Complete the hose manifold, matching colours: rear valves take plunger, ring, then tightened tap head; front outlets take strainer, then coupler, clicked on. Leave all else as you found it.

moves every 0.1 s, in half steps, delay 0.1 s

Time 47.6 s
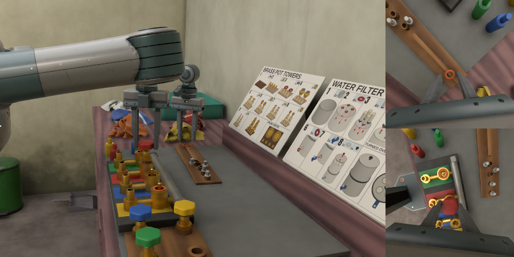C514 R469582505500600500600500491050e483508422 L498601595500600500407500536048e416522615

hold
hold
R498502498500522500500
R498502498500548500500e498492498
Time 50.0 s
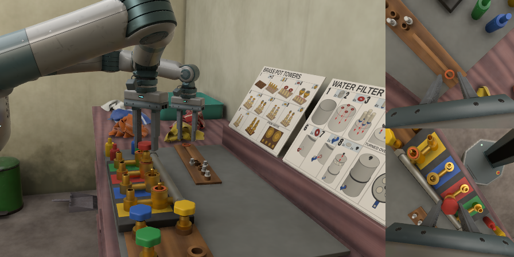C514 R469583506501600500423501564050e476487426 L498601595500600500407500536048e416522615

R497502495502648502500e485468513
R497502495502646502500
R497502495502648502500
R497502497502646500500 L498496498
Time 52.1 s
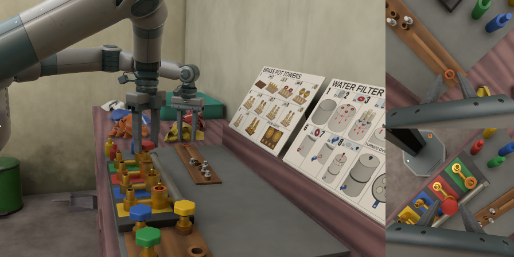C514 R469583506500600500539500592064e472477429 L499601595500600500407500536048e416522615

R498498498500350498500
R498498498500348498500
R498498500500348500500
R498498498500348500500e520544486
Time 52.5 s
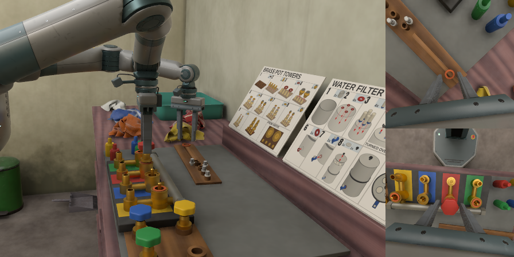C514 R469583506500600500458500591064e475484426 L498601595500600500407500536048e416522615

R498498498500348500500
R498498498500348500500
R498498500500348500500
R498498500500350500500e514540493
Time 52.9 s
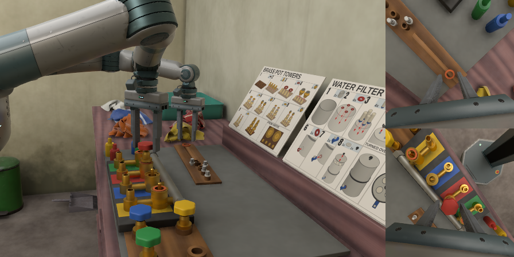C514 R469583506500600500405500530064e478491425 L498601595500600500407500536048e416522615

R498498498500350500500
R498498498500348500500e510532492
R498498498500348500500
R498498498500348500500
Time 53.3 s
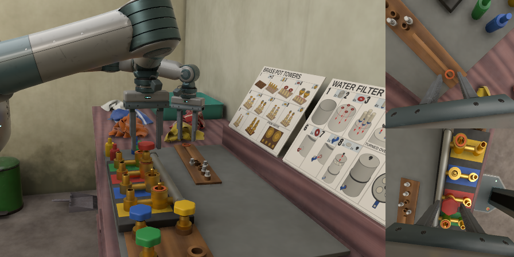C514 R469583506500600500414500450064e479496423 L499601595500600500407500536048e416522615

R498498500500348500500e511536498
R498498500500348500500
R498498498500348500500e508530502
R498498498500350500500
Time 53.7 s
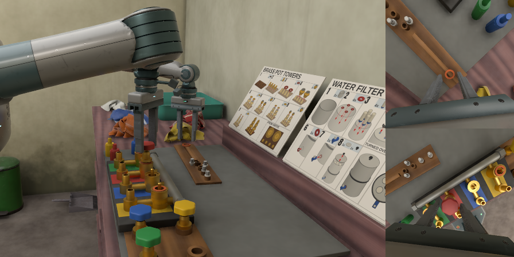C514 R469583506500600500479500402064e481501423 L499601595500600500407500536048e416522615

R498498498500358500500
R498498498500396500500
hold
hold
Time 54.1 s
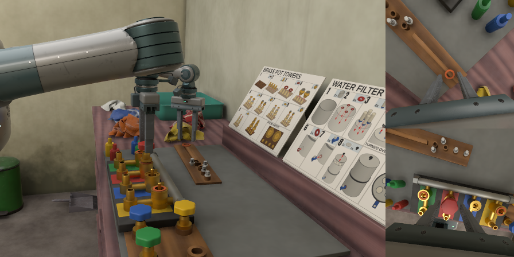C514 R469583505500600500541500409064e482504422 L499601595500600500407500536048e416522615

R498498500
hold
R498498500500500500460
R498498498500500500460
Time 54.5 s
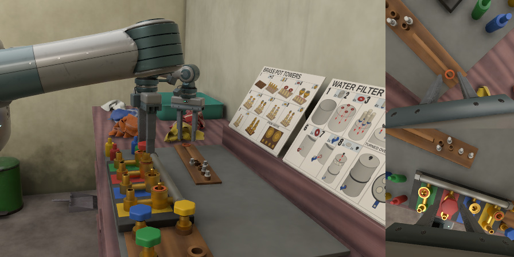C514 R469583506500600500544500410055e482505422 L499601595500600500407500536048e416522615

R498498498500500500460
R498498500500500500490
R498498500500508500490
R498498500500544500490e497490503
R498498500500588500500
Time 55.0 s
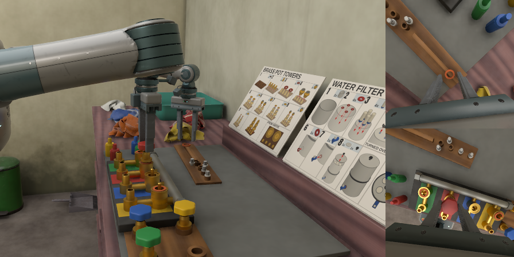C514 R469583506500600500542500409050e482504422 L499601595500600500407500536048e416522615

R498498500500624500500
R498498500500642500500e495478505
R498498498500648500500
R498498498500650500500e493472505
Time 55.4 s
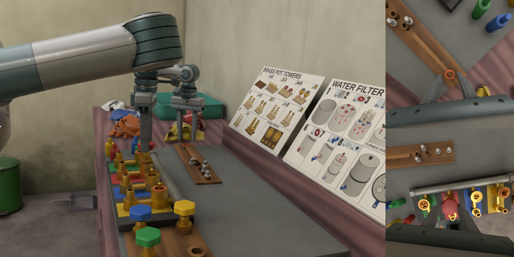C514 R469583506500600500478500402050e481500423 L499600595500600500407500536048e416522615

R498498498500652500500
R498498500502652500500
R498498500502652502500e490470506
R498498500502652502500
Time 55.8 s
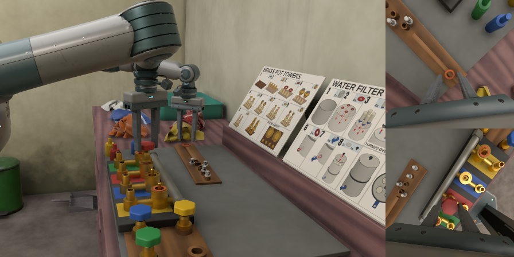C514 R469583506501600500413501450050e479495424 L498601595500600500407500536048e416522615

R498498500502652502500
R498498500502652502500
R498498500502652502500
R498498500502652502500e488468510
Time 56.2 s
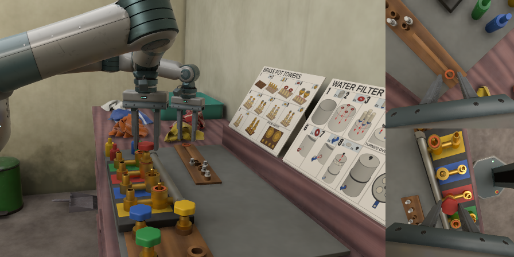C514 R469583506501600500405501531050e477490425 L498601595500600500407500536048e416522615

R498498500502652502500
R498498500503652503500
R498498500504652501500
R498498500504652501500e483464511
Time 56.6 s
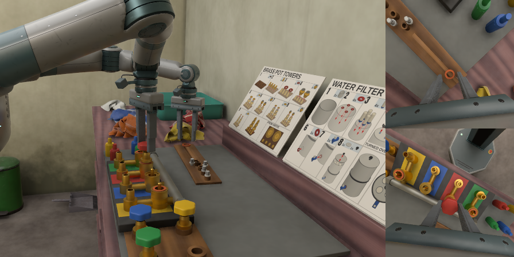C514 R469583506501600499459502591050e474483428 L498601595500600500407500536048e416522615

R498498500504652501500
R498498500504652501500
R498498500504652501500
R498498500504642499500e475458519
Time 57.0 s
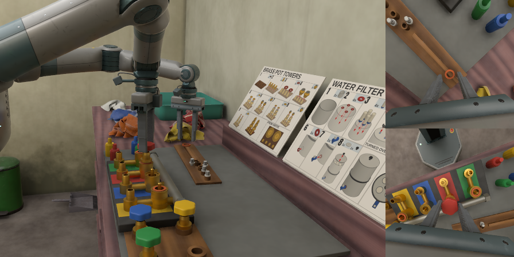C514 R469583506500600498540501592050e471476431 L499601595500600500407500536048e416522615

R498498500504604499500
R498498500502560498500
hold
hold
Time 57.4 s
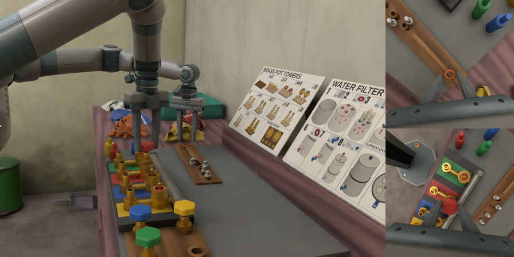C514 R469583506500600499582501558050e468472433 L499601595500600500407500536048e416522615

hold
hold
R498498500502454498514
R498498500502408498500
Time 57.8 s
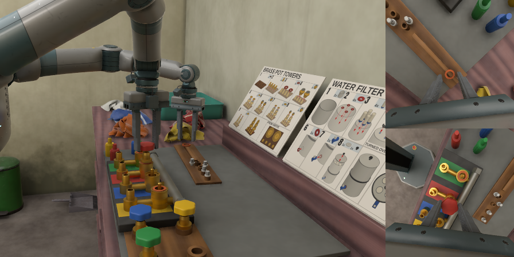C514 R469583506500600499582501557050e468472433 L499601595500600500407500536048e416522615

R498498498502372500500
R501498496502358500500
R501500496502352500500e528552477
R498500498502350500500
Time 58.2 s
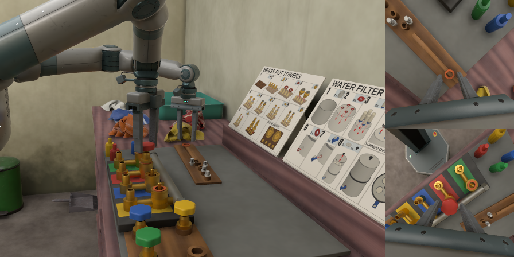C514 R469583506500600500530500595064e473480429 L498601595500600500407500536048e416522615

R498498498500348500500
R498498498500348498500
R498498498500348500500e519544488
R498498498500348500500
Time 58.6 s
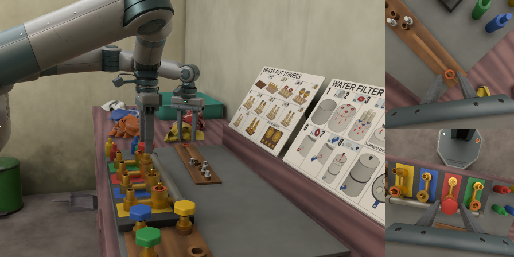C514 R469583506500600500449500586064e476486426 L498601595500600500407500536048e416522615

R498500498500348500500
R498498498500348500500e514540491
R498498498502350500500
R498498498502350500500
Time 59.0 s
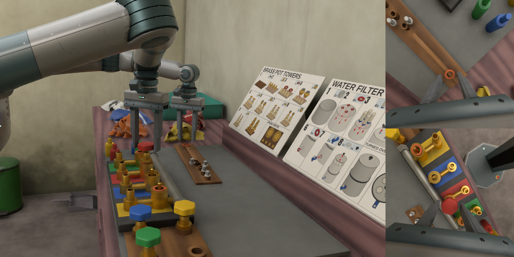C514 R469583506500600500402500520064e478492424 L499601595500600500407500536048e416522615

R498500498500348500500e511536494
R498498500500348500500
R498498500500348500500
R498498500500348500500e509530496
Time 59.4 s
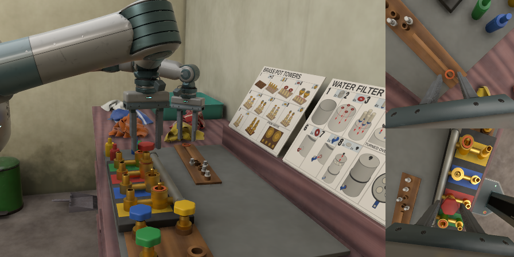C514 R469583506500600500419500441064e480498423 L499601595500600500407500536048e416522615

R498500498500348500500
R498498498500348500500
R498498498500350500500e508532502
R498498498500358500500
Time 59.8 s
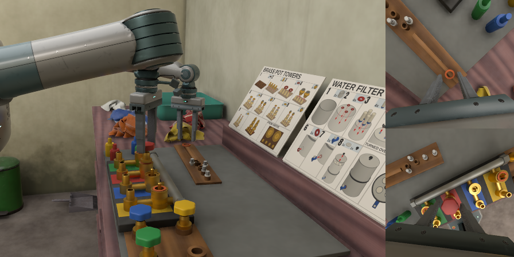C514 R469583506500600500490500401064e481502423 L499601595500600500407500536048e416522615

R498498498500396500500
hold
hold
hold
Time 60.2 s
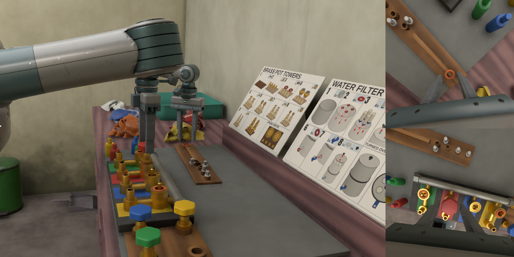C514 R469583506499600500542500409064e482505422 L499601595500600500407500536048e416522615

hold
R498500500500498500460
R498500498500500500460
R498500498500500500460
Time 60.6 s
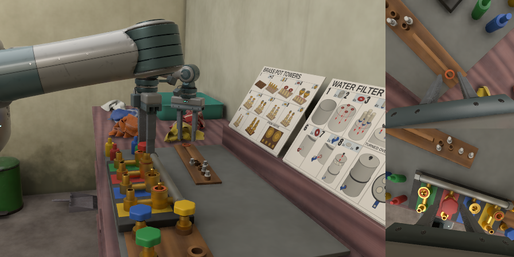C514 R469583506499600500544500410051e482505422 L499601595500600500407500536048e416522615

R498498500500500500490
R498498500500508500490
R498498500500546500490e498488502
R498498500500590498500
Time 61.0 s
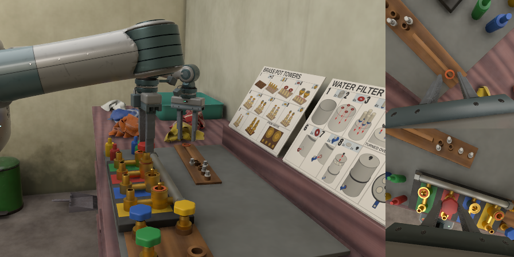C514 R469583506499600500538500408050e482504423 L499601595500600500407500536048e416522615

R498498500500624498500
R498498498500642500500
R498498498500648500500e494478507
R498498498500650500500
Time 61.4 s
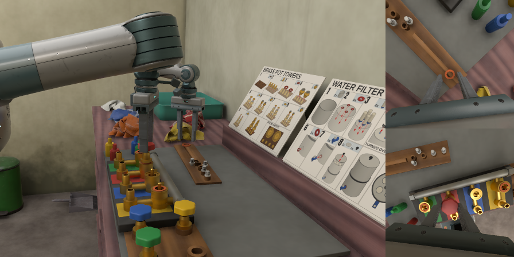C514 R469583506500600500468500405050e481501423 L499601595500600500407500536048e416522615

R498498500500650500500
R498498500500652500500e492472507
R498498500500652500500
R498498500500652502500e490468508
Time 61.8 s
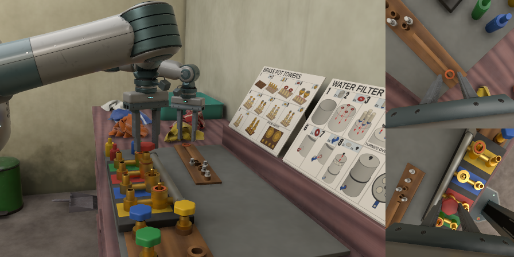C514 R469583506501600500409501459050e480496424 L499601595500600500407500536048e416522615

R498498500502652502500
R498498500502652502500
R498498498502652502500e488468510
R498498498502652502500
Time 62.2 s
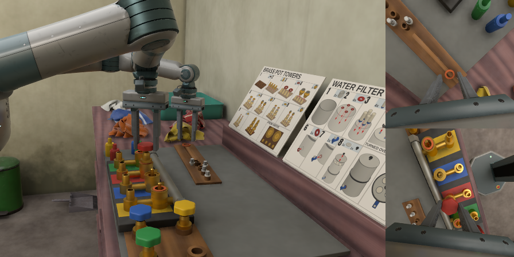C514 R469583506501600500409501540050e477490425 L498601595500600500407500536048e416522615

R498498500502652502500
R498498500503652503500
R498498500504652501500
R498498500504652501500e485468511
